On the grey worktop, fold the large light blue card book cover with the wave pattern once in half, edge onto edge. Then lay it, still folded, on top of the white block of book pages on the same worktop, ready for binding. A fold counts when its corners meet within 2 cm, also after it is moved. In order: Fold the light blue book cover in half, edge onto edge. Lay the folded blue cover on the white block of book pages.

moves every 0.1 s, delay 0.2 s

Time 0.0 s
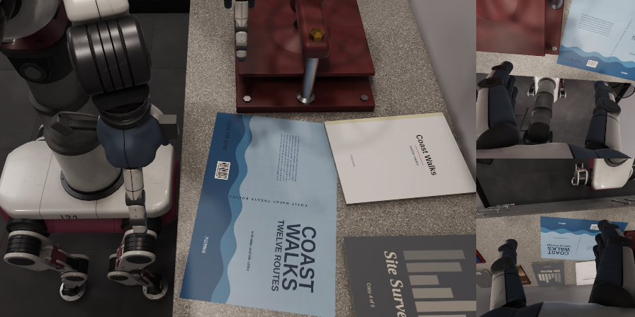C555 R469644343500600500498500600126t500425645i523574647m500574647r477574647e444540404 L503653436500600500502500400126t500576645i523426647m500426647r477426647e473569505

hold
R504502502 L500503498500496500500
R510505505500499500500 L499508494500490500500
R519510509500498500500 L498515489500482500500
R527515513500498500500 L497521485500475500500
R534518517500497500500 L497523483500470500500
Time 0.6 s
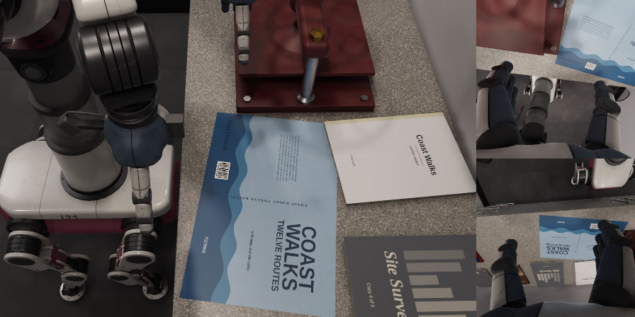C555 R473646345500600500497500600126t500425645i523574647m500574647r477574647e447542405 L503656434500600500516500401126t500576645i523426647m500426647r477426647e474569502

R537519519500497500500 L498522484500468500500
R539520519500497499500e519515504 L499518486500467500500
R539520519501497499500e518515502 L500515489500468500500
R538520519501497499500e518517503 L501513490500468500500
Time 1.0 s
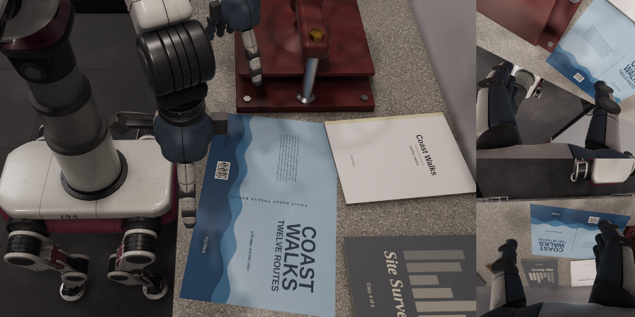C555 R488654353499600499493501600126t500425645i523574647m500574647r477574647e455548408 L502665427500600500557500418126t500576645i523426647m500426647r477426647e473571492

R538520520500496499500e519519505 L501513491500468500500e502509490
R538521521500496499500e517515499 L501512491499467500500e506513496
R538521521500497499500e516514495 L501512491499467500500e505513495
R536522521501497499500e516518498 L501512490500467500500e504512493
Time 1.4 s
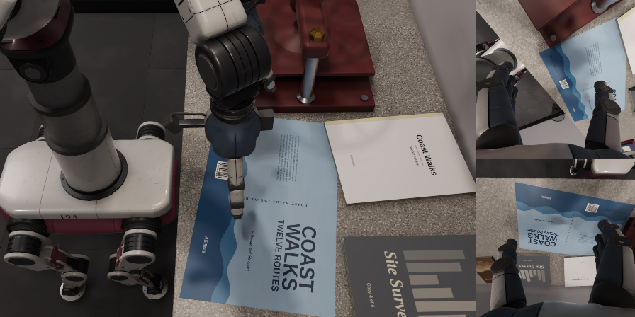C555 R504663361499600500488500599126t500425645i523574647m500574647r477574647e463556409 L502670423499600500588500453126t500576645i523426647m500426647r477426647e474575487

R535522521501497500500e517522503 L500512490500468500500e503512492
R534522523500497500500e517524506 L500512491500468500500e504513493
R534523524500497499500 L501512492500467500500e505515495
R533524524500497499500 L501512491500467500500e507519498
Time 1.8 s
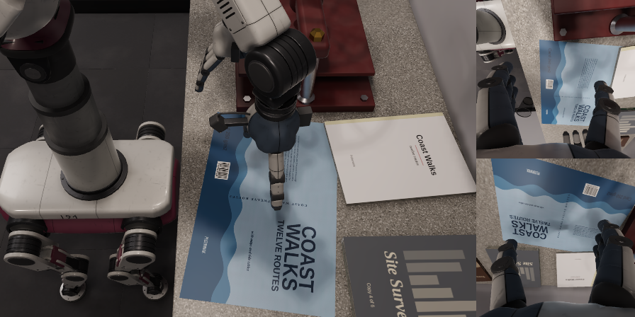C555 R519672370499600500484500599126t500425645i523574647m500574647r477574647e470565410 L502675419499600500600501498126t500576645i523426647m500426647r477426647e475580484

R532525524500497499500e515525501 L501512491500468500500e509523500
R531525525e514523498 L501512491500468500500e509525501
R531524526500498499500e513526500 L501512491500467500500e507522499
R530525527500497499500 L500513491500467500500e505522498
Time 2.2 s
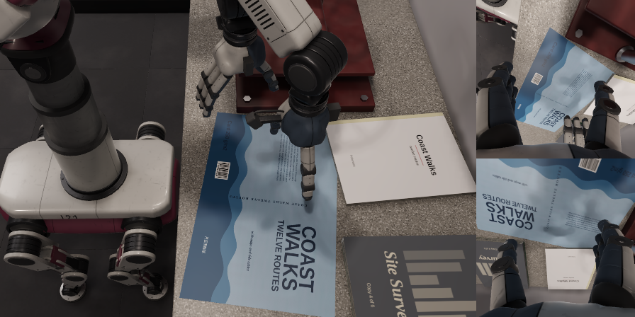C555 R532682380499600500480500598126t500425645i523574647m500574647r477574647e477576411 L503680415500600500590501544126t500576645i523426647m500426647r477426647e479589484

R530525527501497499500e513533501 L500513491500467500500e506525499
R528524525501498499500e512532498 L501516492500468500500e507530500
R525521521500498499500 L503519493500468500500e506534500
R518516517 L503523494500468500500e504536501
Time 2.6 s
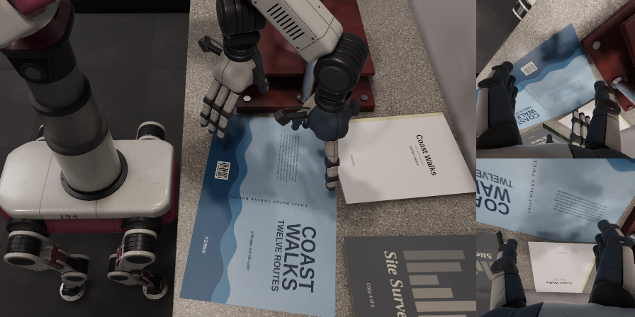C555 R545692391500600500477499597126t500425645i523574647m500574647r477574647e482589411 L503686412500600500560501580126t500576645i523426647m500426647r477426647e481599483

R512510511 L503524496500469500500e504538502
R506505506501499500500 L502521497500475500500e501533503
L502514498500483499500e500522503
R501501500 L501508499500491499500
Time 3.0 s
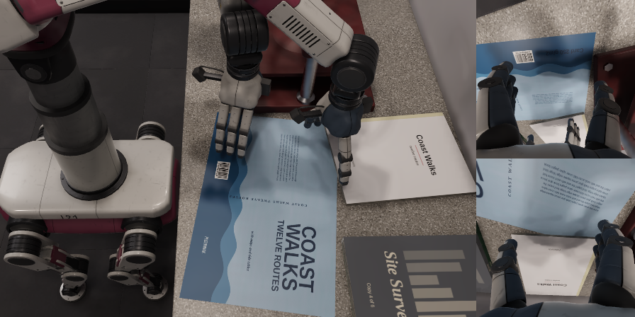C555 R550697397500600500475500597126t500425645i523574647m500574647r477574647e484597411 L504695410499600500522501598126t500576645i523426647m500426647r477426647e482615483

L500504500
hold
hold
hold
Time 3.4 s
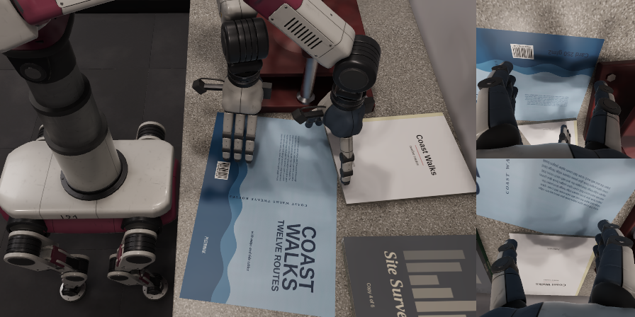C555 R551698397500600501475499597126t500425645i523574647m500574647r477574647e484598411 L505697410500600500513500599126t500576645i523426647m500426647r477426647e482617483

Le500508504
Le500520507
R500500500 Le499530507
Le497533506
Le495533503
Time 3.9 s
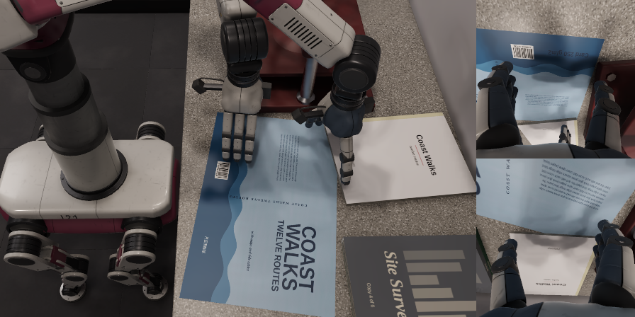C555 R550698397500600501475499597126t500425645i523574647m500574647r477574647e484598411 L505697410500600499514501599126t500576645i523426647m500426647r477426647e482625485

Le493532501
R499504500 L499506500e493526500
R497508499 L497514499e494518499
R496514499 L496522499
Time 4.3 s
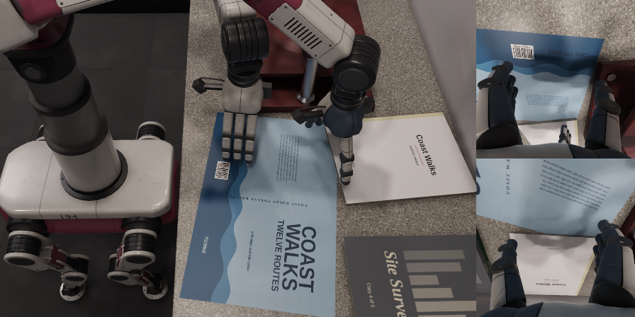C555 R550697397500600501475499597126t500425645i523574647m500574647r477574647e484598411 L505697410500600499514501599126t500576645i523426647m500426647r477426647e480637486

R495517499 L495527499
R496516500 L496525499
R498512500 L498518499
R500507500 L500510500
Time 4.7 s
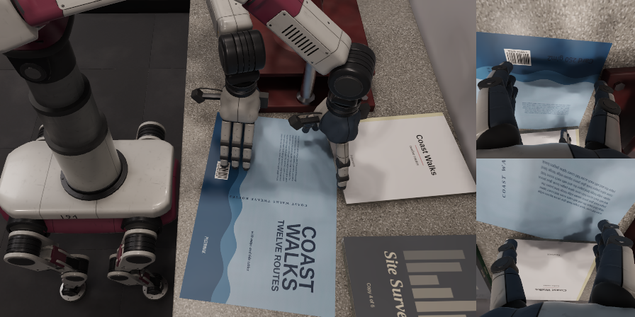C555 R549703396500600501475499597126t500425645i523574647m500574647r477574647e485601411 L503707410500600500514500599126t500576645i523426647m500426647r477426647e478643485

hold
hold
hold
R500503500 L500506500
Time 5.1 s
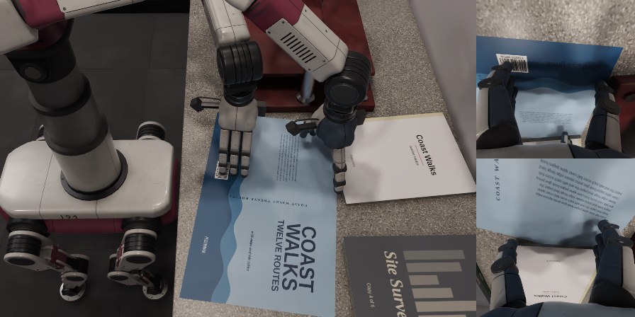C555 R549706396500600501475499597126t500425645i523574647m500574647r477574647e485602411 L503710409500600500514500599126t500576645i523426647m500426647r477426647e477644484

R501506500 L500509500
R501508500 L500510501
R502508499 L499509500
L493509499500499501500
L485509498500498501500t500499501
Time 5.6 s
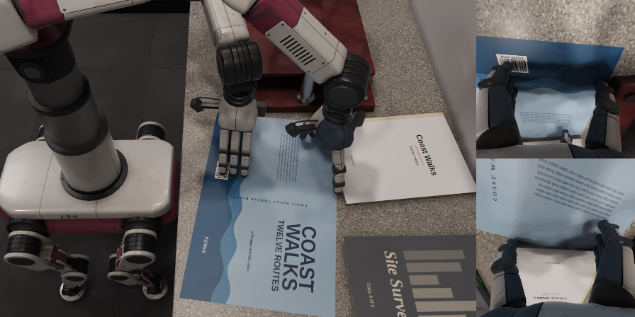C555 R548708396500600501475499597126t500425645i523574647m500574647r477574647e486605410 L503710409500600499514501599126t500576645i523426647m500426647r477426647e477644484

L478509497t500498501
R500500500 L475509497500498500500
L475509497
L475509497501498501500t500497501i500499500m500499500r500499500
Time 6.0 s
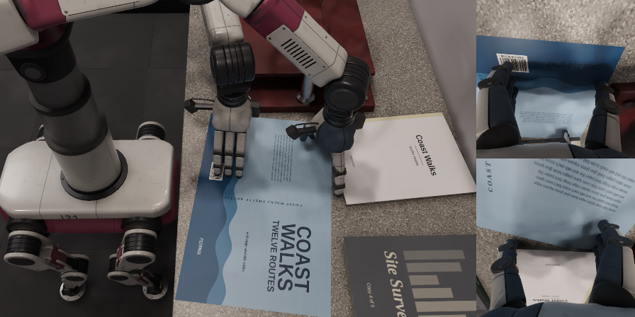C555 R549709396500600501475499597126t500425645i523574647m500574647r477574647e486605410 L497710408501600499512501599126t500577644i523427647m500427647r477427647e477645486

L475509497
L475509497500498501500e493516500
L478509497e487527500
L482509498e484531498
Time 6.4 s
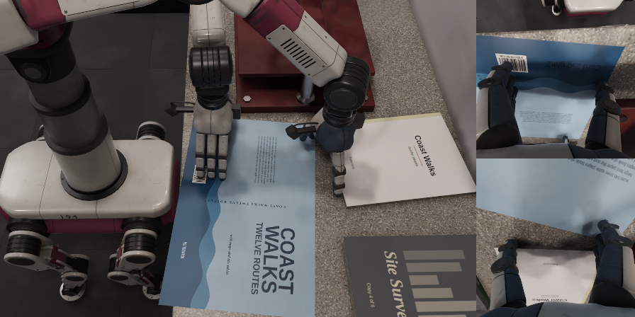C555 R549709396500600501475499597126t500425645i523574647m500574647r477574647e486605410 L488710407501600499510501600126t500576645i523425646m500425647r477425647e476648486

L489509499501499501500t500497502e488521499
Le493511499
Rr500501500
hold
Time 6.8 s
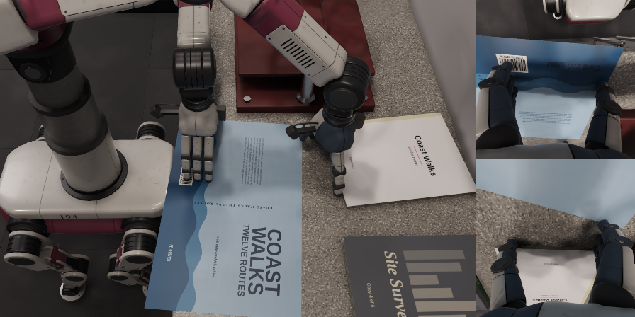C555 R549709396500600501475499597126t500425645i523574647m500574647r477574647e486605410 L483710406501600499508501600126t500576645i523426647m500426647r477426647e472655485

hold
L498510501
hold
R501501499
hold
Rr500499500 Li500501500
Lm500501500
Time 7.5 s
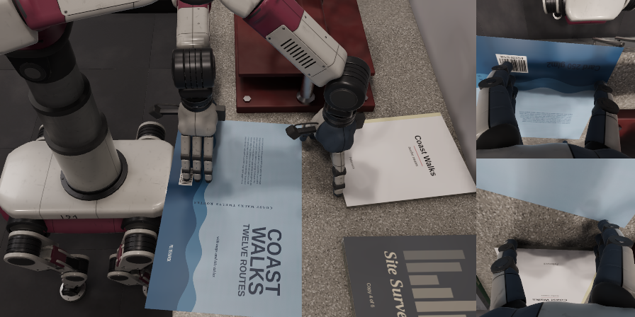C555 R549709396500600501475499597126t500425645i523574647m500574647r477575646e486605410 L483710406501600499508501600126t500576645i523426646m500426647r477426647e472655485

hold
Rr500499500 Lt500497500r500501499
R499492499t500508500i500492500m500492500r500491500 L498503501
R497476499t500512500i500488500m500488500r500487500 L498492501
R491466490502506501500i500489500m500489500r500488500 L501483511t500497501e503500510
R482466475506517504500t500509499i500490499m500490499r500489499 L506480529501501500500t500500501r500499500
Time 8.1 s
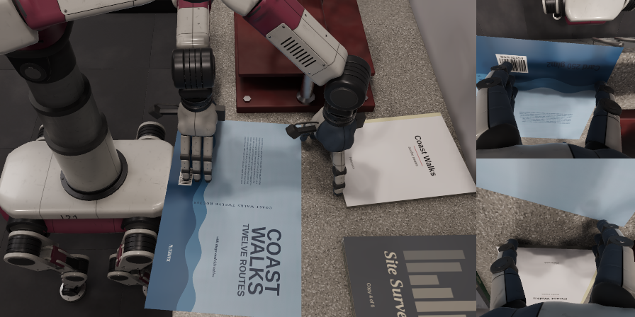C555 R548705396500600501475499597118t500431646i523567647m500567647r477566647e485601411 L483709406500600500508500600126t500574645i523426646m500426646r477427646e472655485

R475473462509526507500t500507500i500489500m500489500r500488500e499469470 L510486545503502500500t500502500r500499501
R472480455511530509500t500506500i500489500m500489500r500488500 L514493552504503500500
R470484454513533509500t500506500i500488500m500488500r500487500 L514497555504503500500
R467485454514535509500t500507499i500489500m500489500r500488500 L513498557504503500500
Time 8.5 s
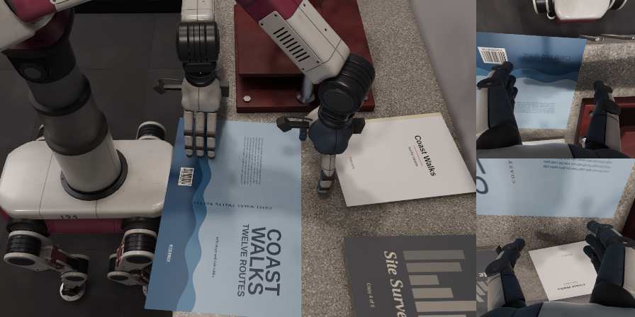C555 R539693382494599513507487599096t500440646i523554647m500554647r477553647e484588401 L486703422501600502511498599126t500575645i523426646m500426647r477425646e476654499

R466487457515536510500t500508499i500489500m500489500r500488500 L511502548503503500500
R466491462516535510500t500509499i500488500m500488500r500488500e493488451 L508510532
R466495466516535510500t500510500i500488500m500488500r500489500e491490451 L504516516502501500500
R466496470517535509500t500510500i500495500m500495500r500495500 L501518506
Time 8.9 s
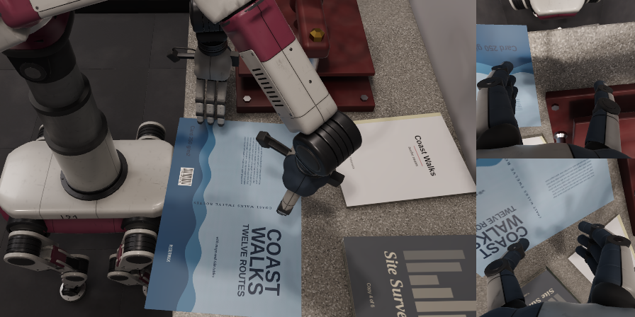C555 R525687365495593537556472578075t500448645i523541647m500541647r477539647e482581382 L491704441501600506515494599126t500575645i523426646m500426647r477426647e476654516

R466496474518536509500t500511500i500495500m500495500r500496500 L500513502
R467497476518535509500t500510500i500496500m500496500
R469498479519534508500t500511500 L500503500
R471498482520534508500t500505499i500496499m500496499r500496499e479499454 Lr500501500
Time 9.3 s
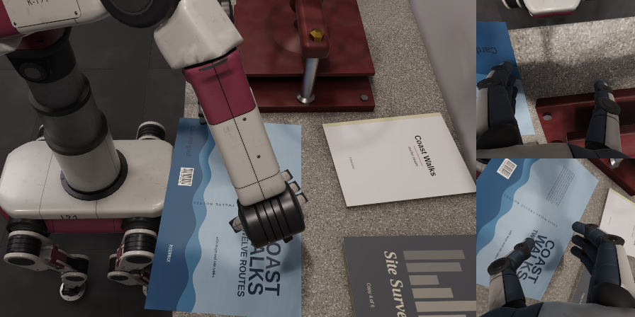C555 R511685355509580559589467531057t500459645i523533647m500533647r477532647e477578363 L491709443501600506515494599126t500575645i523426646m500426646r477425647e475655517

R472497485521534508500t500502500i500499500m500499500r500499500
R473497486522533507500t500504500i500498500m500498500r500498500 Li500500501
R474498488522533506500t500511498i500495499m500495499r500495499 Lm500500501
R475498489523533506500t500502500i500499500m500499500r500499500
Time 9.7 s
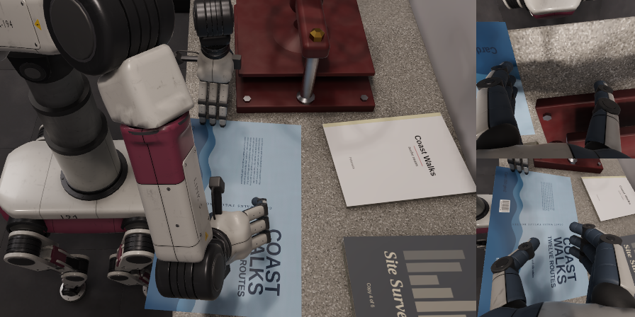C555 R500684348534563570594477475049t500464645i523531647m500531647r477530646e467578345 L491709443501600506515494599126t500575645i523426646m500426646r477425646e475656518

R476498490523532506500t500501500i500502500m500502500r500502500
R477499490524532505500 Li500501500
R478500491525532504500e467513465
R478500491525531504500e466514467 Lm500501499
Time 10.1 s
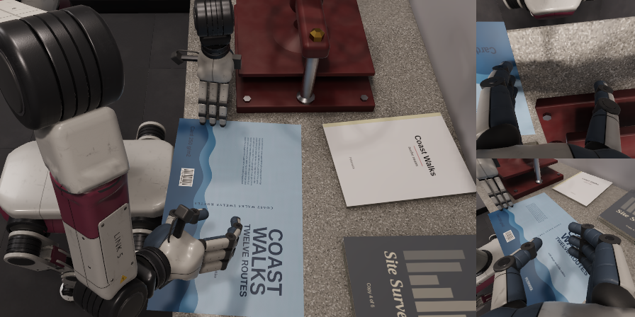C555 R490682344563543565572500431044t500468644i523530646m500530646r477530646e456581330 L491709443501600505515494599126t500575645i523425647m500426647r477426646e475656518

R478501491526530503500
R479502492526531503500
R479503493526531502500 Li500501500
R478504493527530501500
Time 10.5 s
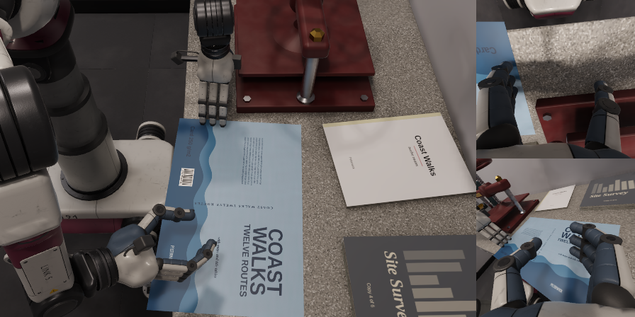C555 R482682340586526543534533412045t500468645i523531646m500531646r477531646e442588317 L491709443501600506515494599126t500575645i523425646m500426646r477426646e475656518

R477507494527530500500
R477510495528530500500 Li500502501m500501501
R477511496528529499500
R476513496528529499500
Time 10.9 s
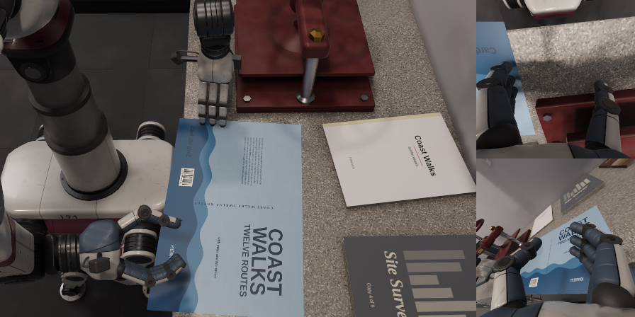C555 R473685336598516510497566425045t500468645i523531646m500531646r477531646e428600308 L491709443501600506515494599126t500575645i523425646m500426646r477426646e475656518

R475515498528529499500 Lm500501501
R475517500528529498500
R475519502528529497500
R474522504528528496500
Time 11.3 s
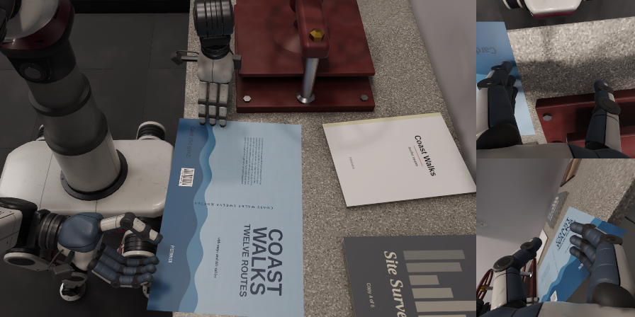C555 R462691335595517475474590465045t500468645i523531646m500531646r477531646e410616303 L491709443501600506515494599126t500575645i523425646m500426647r477426646e475656518

R475522506525526497500 Li500503501
R479518505521522497500
R486512503515515498500
R494506501
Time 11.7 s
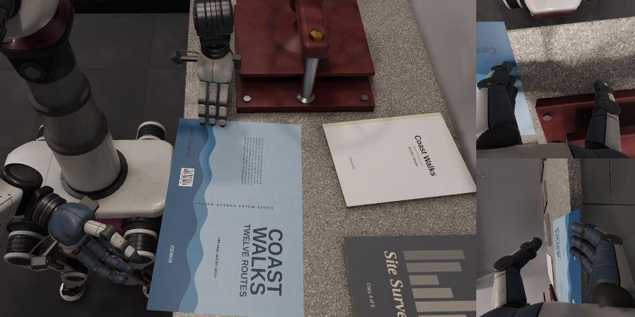C555 R452700336582527449474596509045t500468645i523531646m500531646r477531646e393633306 L491709443501600506515494599126t500575645i523426646m500426647r477426646e475656518

R499502500502501500500
Li500503502
hold
Lr500501501
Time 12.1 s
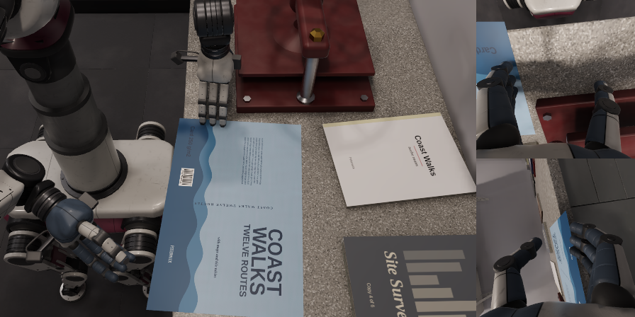C555 R450701336579530446476596517045t500468645i523531646m500531646r477531646e391635306 L491709443501600506515494599126t500575645i523426647m500426647r477426646e475656518

R502503498498500498500 L500503500
R503508496497500496500e496511503 L500504500r500500501
R504514492495500493500e491519507 Li500503501r500500499
R506519489493499490500e485525511 Lr500500499
R507524487492499488500
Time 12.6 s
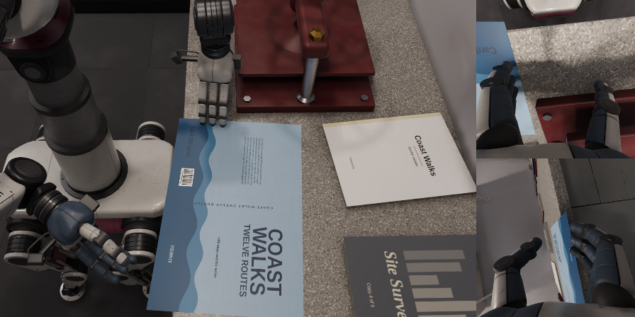C555 R451703335580525445480597514045t500468645i523531646m500531646r477531646e389639308 L491709443501600505515495599126t500575645i523426647m500426647r477426647e475656518

R509525487492499488500
R514519489494500491500
R518511493496500494500
R520505496
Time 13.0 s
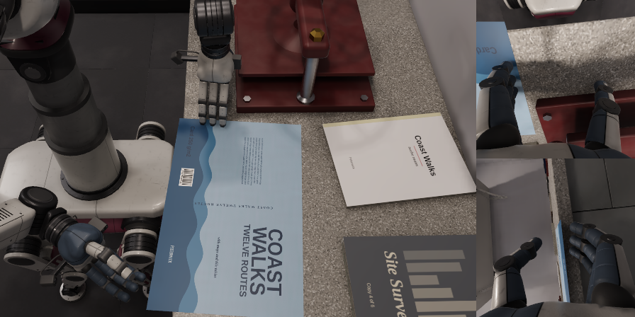C555 R454712330583504444496600502045t500468645i523531646m500531646r477531646e383652314 L491709443501600505515495599126t500576645i523426647m500426647r477426646e475656518

R518502498 Li500503501
R516500498 Lm500500499
R513500499
R508500499
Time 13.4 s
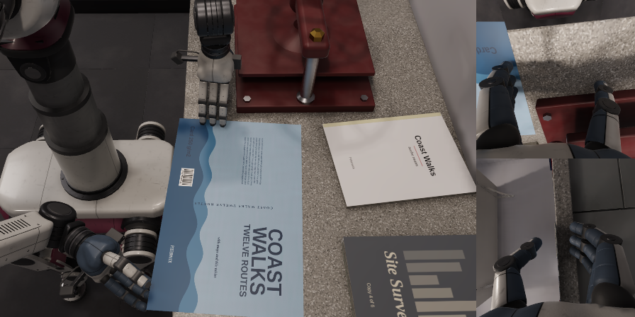C555 R462714328583500444500600500045t500468645i523531646m500531646r477531646e384656316 L491709443501600505515495599126t500576645i523426647m500426647r477426646e475656518

Li500503501
R501500500 Lr500500501
Lm500500501
Li500504501
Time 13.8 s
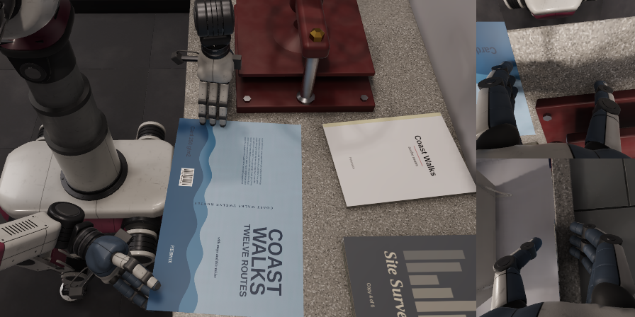C555 R465714328583500444500600500045t500468645i523531646m500531646r477531646e385656316 L491709443501600505515495599126t500576645i523426646m500426646r477426646e475656518

Rt500512502i500494502m500494502r500494502
Rt500516499m500487498
Rt500517498i500493501m500487497r500494502
Rt500518496i500491500m500486496r500492500
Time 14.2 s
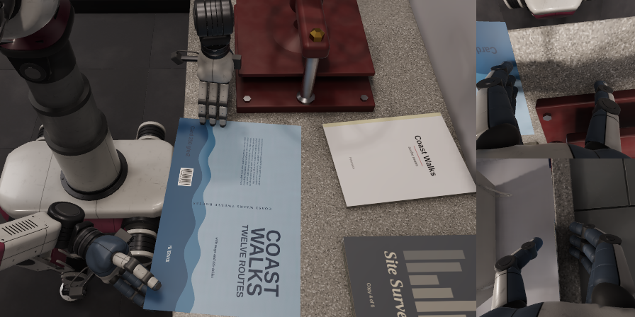C555 R465714328583500444500600500034t500475646i523528648m500527647r477528648e385656316 L491709443501600505515495599126t500576645i523426646m500426647r477426647e475656518

Rt500517496i500490499m500488497r500490499
Rt500516496i500490499m500490498r500490499
Rt500512497i500490499m500490498r500490499 Li500503502
Rm500490497r500493499 Lr500501500
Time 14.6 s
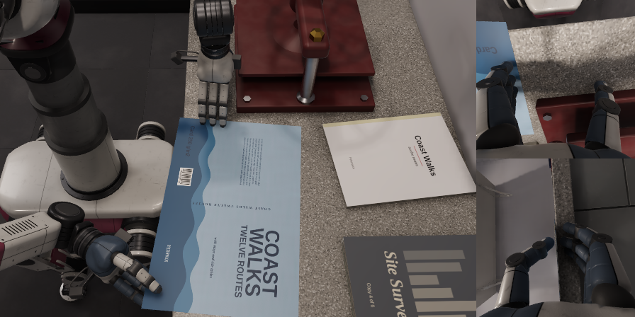C555 R465714328583500444500600500001t500493642i523518648m500512643r477518648e385656316 L491709443501600505515495599126t500576645i523426646m500426647r477426647e475656518

hold
Rm500489496
Lr500501500
Rm500489496
hold
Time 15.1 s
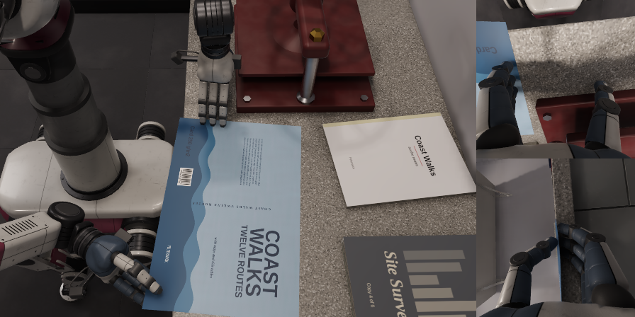C555 R465714328583500444500600500000t500494643i523511647m500511644r477512647e385656316 L491709443501600505515495599126t500576645i523426647m500426647r477426646e475656518

R500499500499500500500
R500492500494500500500m500488496
R500484501488500501500 Li500503501
R501478502484500502500m500488495
R501476504483500502500m500488495
R501475506482500501500
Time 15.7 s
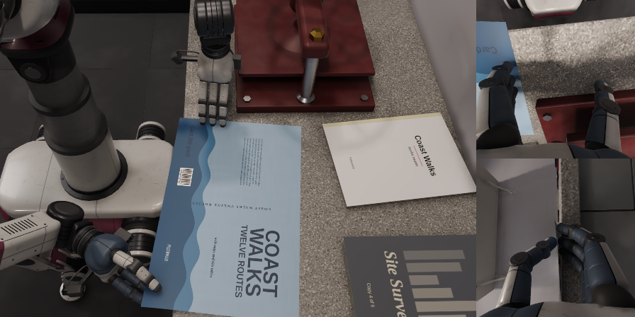C555 R465709328583495445499599489000t500494643i523511647m500511645r477512647e385654315 L491709443501600505515495599126t500576645i523426647m500426647r477426646e475656518

R501474508480500501500
R501472512478500501500e494498500
R501471515477500501500 Lm500501500
R501471519476500502500
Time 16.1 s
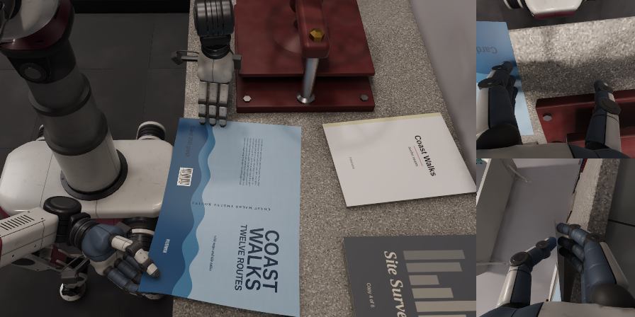C555 R465698331583482448496593462000t500494643i523511647m500511645r477512647e385653314 L491709443501600505515495599126t500576645i523426647m500426647r477426646e475656518

R503472522475500502500
R503472526474500501500
R503473530473499502500
R503475534472499502500 Li500502501
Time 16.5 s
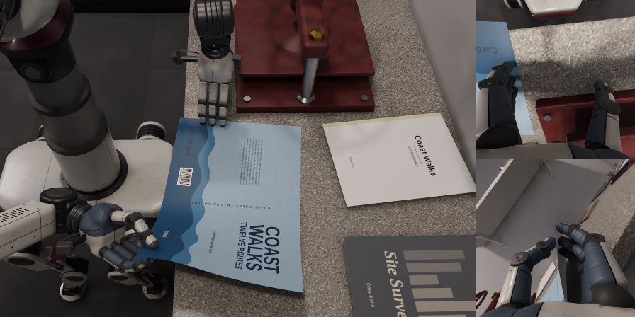C555 R466686340584468456493574433000t500494643i523511647m500511645r477512647e385652314 L491709443501600505515495599126t500576645i523426647m500426646r477426646e475656518

R504478536472500502500
R504481539471500502500
R504483542470499502500
R504487544470499502500
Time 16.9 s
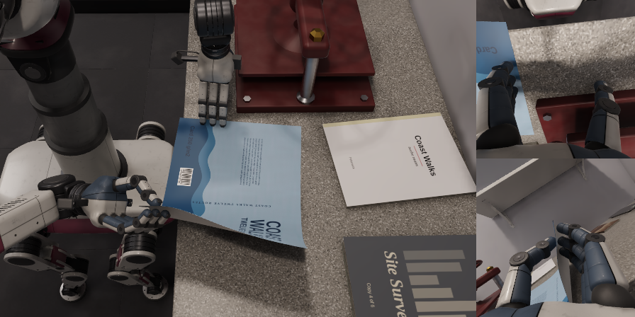C555 R467675355585456471491542410000t500494643i523511647m500511645r477512647e386655315 L491709443501600505515495599126t500576645i523426647m500426646r477426646e475656518

R504491545470499503500
R504495545469499503500
R504499545469499503500
R504504544470499503500
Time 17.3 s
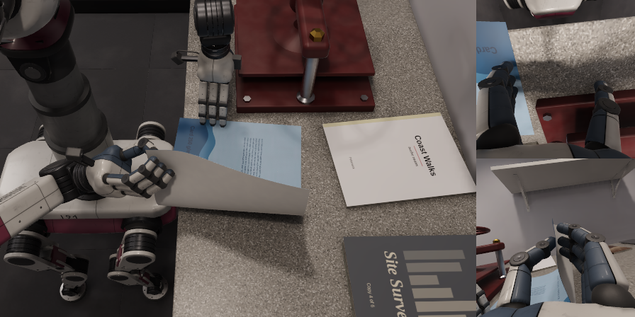C555 R468670373587452492491500400000t500494643i523511647m500511645r477513647e385659318 L491709443501600505515495599126t500576645i523426647m500426646r477426646e475656518

R504507543470499503500
R505511541470499503500
R504514538471499503500e506510506 Lr500500501
R503517534472499503500e507508504
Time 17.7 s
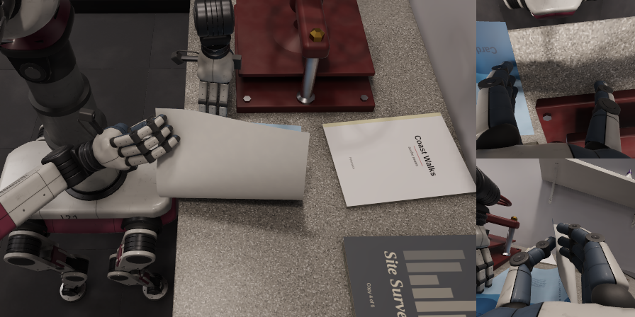C555 R470671392589456512491458410000t500494643i523511647m500511645r477513647e384665322 L491709443501600505515495599126t500576645i523426647m500426646r477426646e475656518

R503519531472499503500
R503521527473499503500
R503522523474499503500 Lm500501501
R503523519476499503500
